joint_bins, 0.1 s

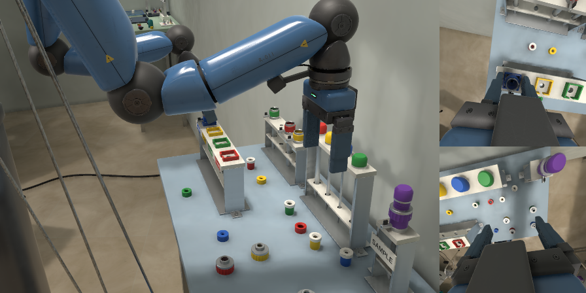R joints 8 16 97 0 -113 -8, 519 -276 247, 0 0 -100, 0 -100 0, 94. L joints -3 -14 113 -1 -82 3, 415 203 157, 29 1 -96, 0 -100 -1, 42. Torso joints 834. Base. Camera 191 -887 584, 20 88 -43, 97 -24 -4

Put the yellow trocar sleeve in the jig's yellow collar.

128 128 128 128 128 128 255 128 128 133 128 123 128 113 128 128 128 128
